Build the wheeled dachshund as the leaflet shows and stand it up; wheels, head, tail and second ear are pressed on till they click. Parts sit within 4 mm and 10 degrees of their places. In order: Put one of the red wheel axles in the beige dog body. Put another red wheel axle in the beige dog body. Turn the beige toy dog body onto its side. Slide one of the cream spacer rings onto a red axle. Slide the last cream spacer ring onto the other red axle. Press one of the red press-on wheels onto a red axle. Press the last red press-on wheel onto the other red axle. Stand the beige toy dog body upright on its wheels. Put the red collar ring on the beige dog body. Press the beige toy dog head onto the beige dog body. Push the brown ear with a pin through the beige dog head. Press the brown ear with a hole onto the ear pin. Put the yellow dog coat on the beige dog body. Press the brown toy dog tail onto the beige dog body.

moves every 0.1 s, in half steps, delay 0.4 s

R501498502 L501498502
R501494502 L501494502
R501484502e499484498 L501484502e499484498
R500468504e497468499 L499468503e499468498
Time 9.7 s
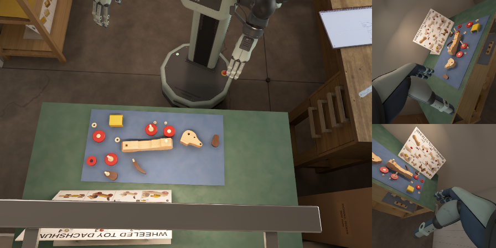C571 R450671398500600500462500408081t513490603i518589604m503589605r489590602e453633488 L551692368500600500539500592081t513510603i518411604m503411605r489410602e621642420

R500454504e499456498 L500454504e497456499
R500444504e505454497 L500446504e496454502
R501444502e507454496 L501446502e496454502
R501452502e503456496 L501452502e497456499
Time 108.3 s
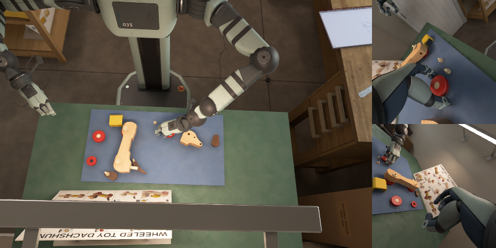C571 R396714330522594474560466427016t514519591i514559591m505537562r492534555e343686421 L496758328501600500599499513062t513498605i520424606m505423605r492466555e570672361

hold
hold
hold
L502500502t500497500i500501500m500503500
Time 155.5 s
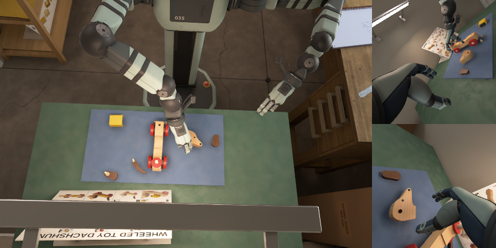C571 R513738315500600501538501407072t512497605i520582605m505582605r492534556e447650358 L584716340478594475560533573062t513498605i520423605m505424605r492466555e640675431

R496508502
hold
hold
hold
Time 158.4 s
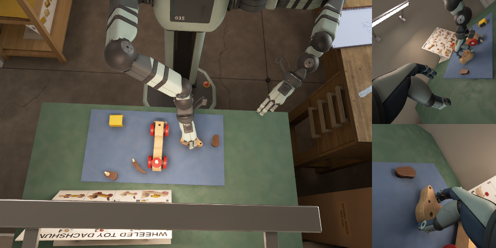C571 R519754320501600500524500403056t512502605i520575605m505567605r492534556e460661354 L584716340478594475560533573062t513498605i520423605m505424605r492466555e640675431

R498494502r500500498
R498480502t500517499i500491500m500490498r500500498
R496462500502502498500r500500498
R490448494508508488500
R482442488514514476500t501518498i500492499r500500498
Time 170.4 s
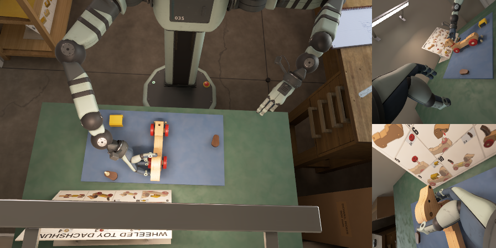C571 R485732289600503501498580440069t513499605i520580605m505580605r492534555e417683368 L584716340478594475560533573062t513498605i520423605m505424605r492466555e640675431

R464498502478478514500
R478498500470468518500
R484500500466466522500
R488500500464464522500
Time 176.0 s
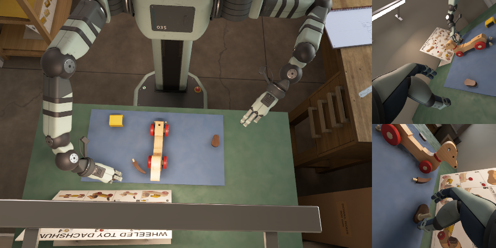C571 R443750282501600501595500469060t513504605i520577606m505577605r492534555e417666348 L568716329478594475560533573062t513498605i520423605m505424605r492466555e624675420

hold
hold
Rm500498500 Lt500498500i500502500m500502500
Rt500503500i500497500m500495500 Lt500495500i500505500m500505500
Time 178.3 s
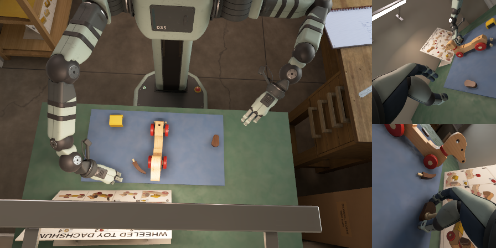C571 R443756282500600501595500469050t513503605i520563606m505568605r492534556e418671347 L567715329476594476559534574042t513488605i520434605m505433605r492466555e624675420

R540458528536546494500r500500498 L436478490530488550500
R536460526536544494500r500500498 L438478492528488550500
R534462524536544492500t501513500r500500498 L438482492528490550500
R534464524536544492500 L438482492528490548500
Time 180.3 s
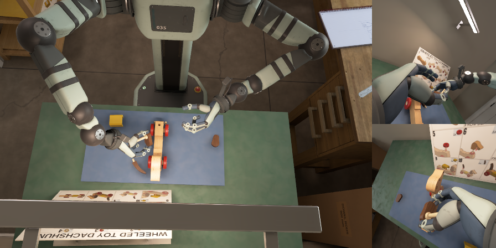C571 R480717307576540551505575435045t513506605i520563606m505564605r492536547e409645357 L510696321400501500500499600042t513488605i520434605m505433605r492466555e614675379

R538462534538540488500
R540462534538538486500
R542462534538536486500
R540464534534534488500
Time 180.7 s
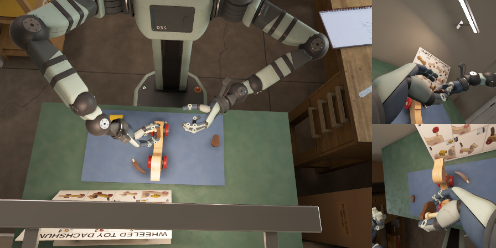C571 R487709312591521536496591459045t513506605i520563606m505564605r492536547e403647359 L510696321400501500500499600042t513488605i520434605m505433605r492466555e614675379

R530470526526526490500
R520478520518518492500
R510488512
hold
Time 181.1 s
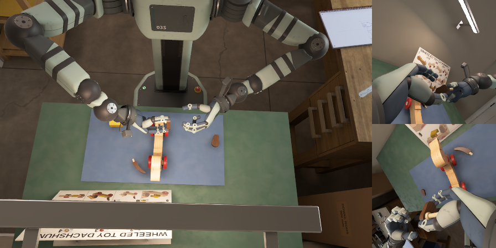C571 R496701318599505513497599486045t513506605i520563606m505564605r492536547e399649362 L510696321400501500500499600042t513488605i520434605m505433605r492466555e614675379

hold
hold
L484496500498506502500e492506486
L470494500498510504500e484508474
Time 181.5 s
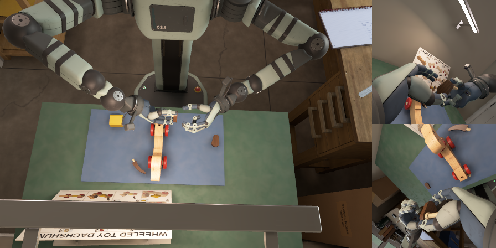C571 R501696321600499499501600500045t513506605i520563606m505564605r492536547e398650363 L510696321400501500500499600042t513488605i520434605m505433605r492466555e614675379

L466494502498508502500e484506474
L470496502
L482498504
hold
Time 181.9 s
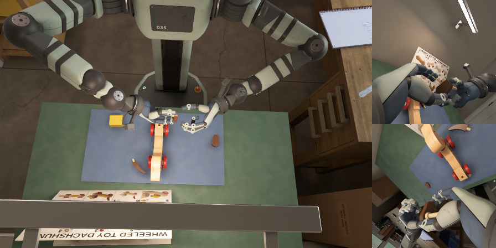C571 R501696321600499499501600500045t513506605i520563606m505564605r492536547e398650363 L508695321400500503503500600042t513488605i520434605m505433605r492466555e614675378

hold
hold
Lt500498500i500502500m500502500
Lt500495500i500505500m500505500
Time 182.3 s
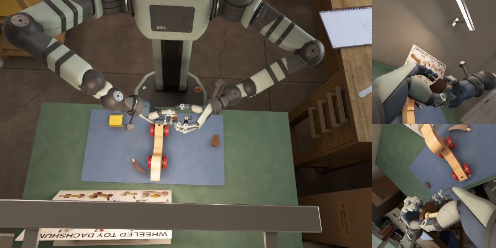C571 R501696321600499499501600500045t513506605i520563606m505564605r492536547e398650363 L503695321400499505505500600042t513488605i520434605m505433605r492466555e611676373

Li500505500
Lt500495500i500505500m500505500
Lt500496500i500505500m500505500
Lt500496500i500505500m500505500
Lt500496500i500505500m500505500
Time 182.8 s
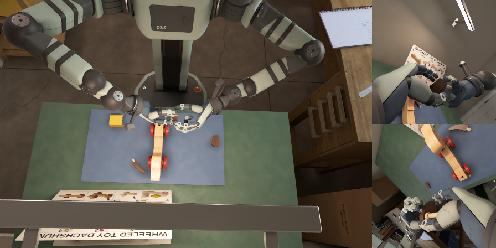C571 R501696321600499499501600500045t513506605i520563606m505564605r492536547e398650363 L503695321400499505505500600039t513486605i520436605m505435605r492466555e611676373

Lt500496500i500505500m500505500
Lt499500500i500505500m500503500
Lt500498500i500501500m500501500
Lt500492498i499503499m500503499r500500499
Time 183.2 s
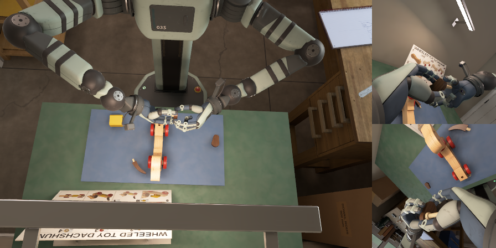C571 R501696321600499499501600500045t513506605i520563606m505564605r492536547e398650363 L503695321400499505505500600027t513481605i520442605m505441605r492466555e611676373

Lt501486496i499505498m500505497r500500497
Lt501484496i499507498m499507497
L498500502
Li499508498m499508498r500500498
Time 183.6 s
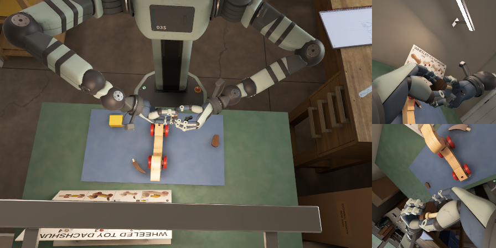C571 R501696321600499499501600500045t512506605i520563606m505564605r492536547e398650363 L503695321400499505505500600024t513481605i520446606m505443606r492466555e611676373

Lr500500498
Lr500500498
hold
Lt501485496r500500498
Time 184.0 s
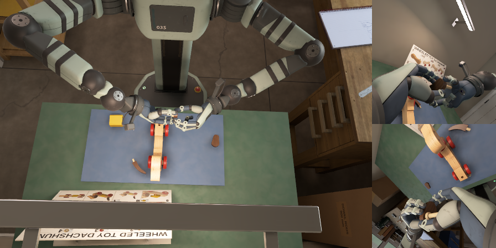C571 R501696321600499499501600500045t513506605i520563606m505564605r492536547e398650363 L503695321400499505505500600021t513478604i520446605m505444605r492466552e611676373

Rt501510500i500494499m500496499
Rt500503500i500498500m500499500
Rt500499500i500501500m500501500 Lr500499498
hold
Rt500499500i500501500m500501500
Rt500499500m500501500
Rt500497500i500503500m500503500 Lr500499499
Rt500494500i499509500m500509500r500499502
Ri499512499m500510500r500498505
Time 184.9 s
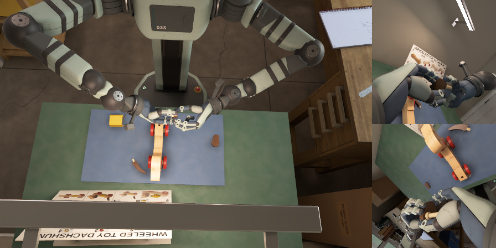C571 R501696321600499499501600500049t513504605i520565606m505566605r492536547e398650363 L503695321400499505505500600021t513479604i520446605m505444605r492465547e611677373

Rt500497500i500509499r500498506
Rt500501500i500504500m500503500r500499505
Rt500503500r500500504
Rt500503500i500499500
hold
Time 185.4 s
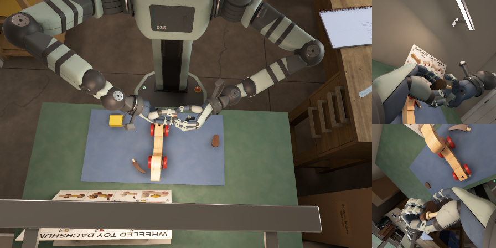C571 R501696321600499499501600500061t513499605i519573606m505573605r492535549e398650363 L503695321400499505505500600021t513479604i520446605m505444605r492464546e611677373

R496500502
R480500502
R462498502
R448498504
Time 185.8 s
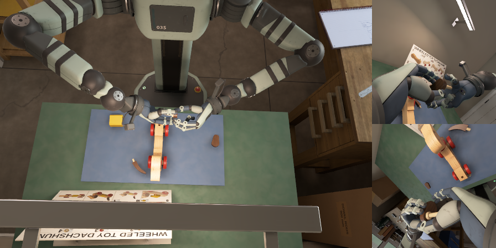C571 R501696321600499499501600500063t513501605i520577605m505577605r492534555e398650363 L503695321400499505505500600021t513479604i520446605m505444605r492464546e611677373

R442498504
R448500504
R462498502
R480500502
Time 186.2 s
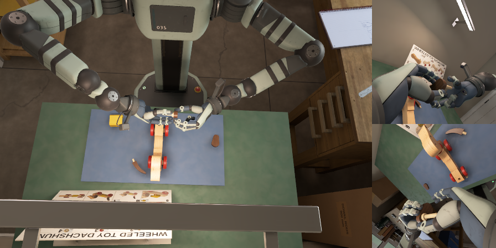C571 R496696321600499499501600500062t513502605i520576605m505577605r492534555e395650365 L503695321400499505505500600021t513479604i520446605m505444605r492464546e611677373

R492500502
hold
hold
hold
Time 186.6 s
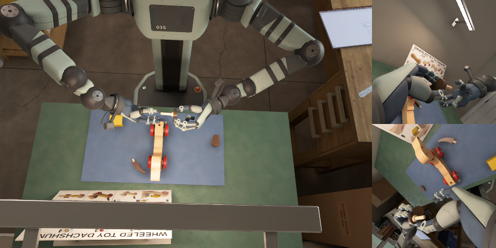C571 R486696321600499499501600500062t513502605i520576605m505577605r492534555e389651371 L503695321400499505505500600021t513479604i520446605m505444605r492464546e611677373

hold
R514508500490490504500t500503500i500496500m500496500 L518502504
R528520498480480508500t500507500i500492500m500493500 L538504504
R542530498470470510500t500510500i500494500m500490500 L560508504
R548532498464464510500t500504500i500495500m500495500 L574510503
R546532498460462512500t500504500i500496500m500495500 L580512505
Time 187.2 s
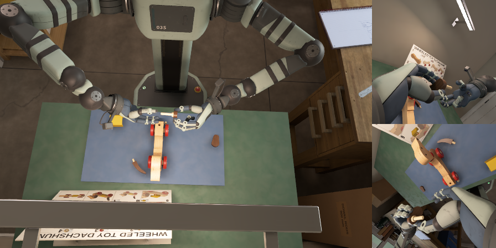C571 R486697321600499499501600500062t513502605i520576605m505577605r492534555e389651372 L503695321400499505505500600021t513479604i520446605m505444605r492464546e611677373

R544530496460460512500t500499500i500499500m500499500 L582512507
R542530498460460510500t500504500i500498500m500498500 L580512507
R540528498460460510500t499500500 L580512505
R538528498460462510500i501500500 L580512505
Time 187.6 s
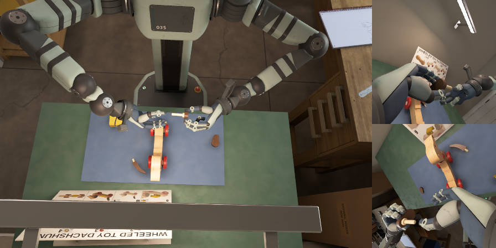C571 R493702321598507518497598481047t513509605i520569605m505568605r492534555e397649364 L514697321400499505505500600021t513479604i520446605m505444605r492464546e616676382

R538524498462462508500t500505500i500497500m500497500 L580512505
R538524500462460508500t500501500i500499500m500499500 L580512505
R538524500460460508500t500503500m500499500 L580512505
R538524500460460508500t500500499m500501500 L578512507
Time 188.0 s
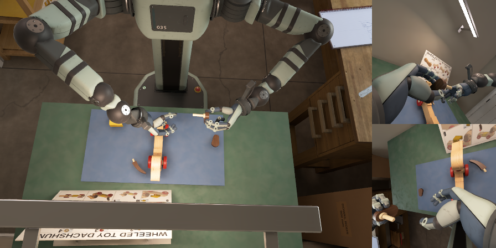C571 R502709321588523541499588453043t513511605i519567605m505566605r492534555e409646356 L531700322400499505505500600021t513479604i520446605m505444605r492464546e621675394

R536524500462460508500t500500499 L578512507
R536522500462458506500t500499500m500501500 L578512505
R534524500462458506500 L578512505
R536522502462458504500 L572512505
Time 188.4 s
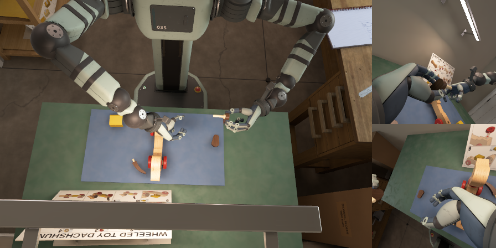C571 R510715321572542555511572431039t513513605i520565605m505564605r492534555e421644352 L548702323400499505505500600021t513479604i520446605m505444605r492464546e623675404

R536524502462458504500t500501500 L566510506t500485496m500507497
R538524502462458504500t500501500 L550506506
R536524504464458506500 L532504506
R536524504464458504500e554510498 L514500504
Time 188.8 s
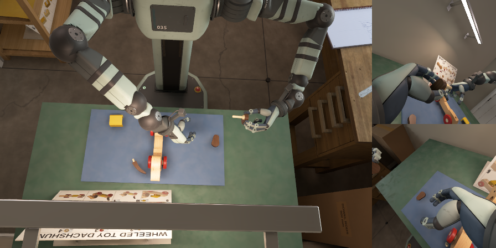C571 R517721321552561560531552421040t513512604i520566605m505565605r492534555e433643349 L565705324400499505505500600021t513479604i520446605m505444605r492464546e624675409

R536524504464458504500e550514498
R536526504464458504500e552514500
R538526504464456502500
R540528506464454502500
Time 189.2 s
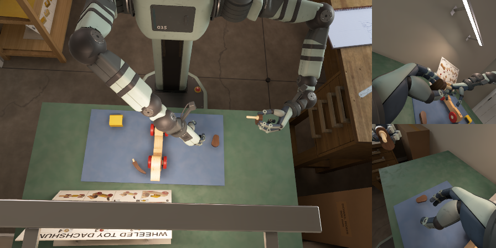C571 R525727320532578554554532422040t513513604i520566605m505565605r492534555e445643348 L577707324400499505505500600021t512479604i520446605m505444605r492464546e624675409

R540530506464454502500
R542530506466456502500
R542532506466456502500
R540536506466454502500e546536506
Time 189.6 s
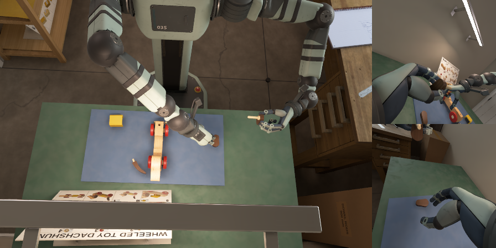C571 R532733320515591540576515436040t513513604i520566605m505565605r492534555e456645348 L577707324400499505505500600021t512479604i520446605m505444605r492464546e624675409

R534540506468456502500e534546500
R520546504476466502500e520554494
R506542504484478502500e508548492
R500524504492490500500e502528496
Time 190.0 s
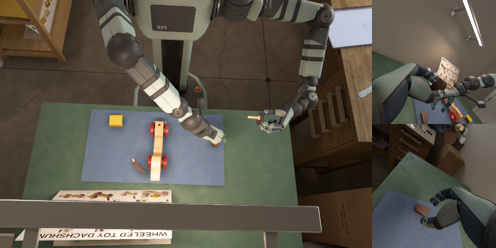C571 R541741320504598519592504462040t513513604i520566605m505565605r492534555e467649350 L577707324400499505505500600021t512479604i520446605m505444605r492464546e624675409

R496508502
hold
hold
R498510502 Lt502486496
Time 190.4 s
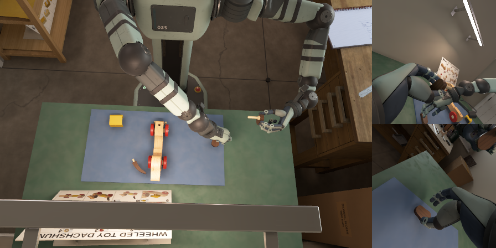C571 R546750321500600502599501486040t513513604i520566605m505565605r492534555e471658349 L577707324400499505505500600021t512479604i520446605m505444605r492464546e624675409

R498522504
R498526504e496534494
R498522504502500498500e494532494
R496512502e496518498
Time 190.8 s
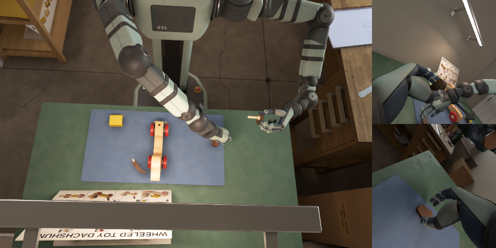C571 R546751321500600500599500487040t513513604i520566605m505565605r492534555e471659349 L577707324400499505505500600021t512479604i520446605m505444605r492464546e624675409

Re500508500
hold
hold
Rt500502500i500498500m500498500
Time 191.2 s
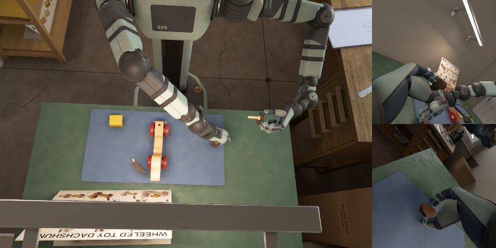C571 R546756321500600501599500487040t513513604i520566605m505565605r492534555e470664348 L577707324400499505505500600021t513479604i520446605m505444605r492464546e624675409

Rt500505500i500495500m500495500
hold
Rt500505500i500495500m500495500
Rt500504500i500495500m500495500
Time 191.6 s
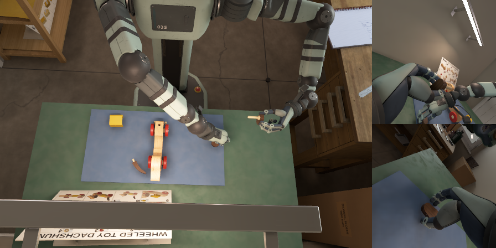C571 R546756321501600501599500487040t513513604i520566605m505565605r492534555e470665348 L577707324400499505505500600021t513479604i520446605m505444605r492464546e624675409

Rt500504500i500495500m500495500
Rt500504500i500495500m500495500
Rt500502500i500495500m500497500
Rt500499500i500495500m500500499
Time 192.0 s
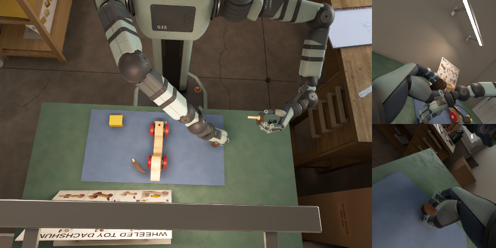C571 R546756321501600501599500487029t513518605i520560605m505560605r492534555e470665348 L577707324400499505505500600021t513479604i520446605m505444605r492464546e624675409

Rt500504499i500499500m500498499
Rt501511498i500498499m500496499r500500499
Rt501517496i499496498m500493498r500500497
R498496504i499494498 L496498502
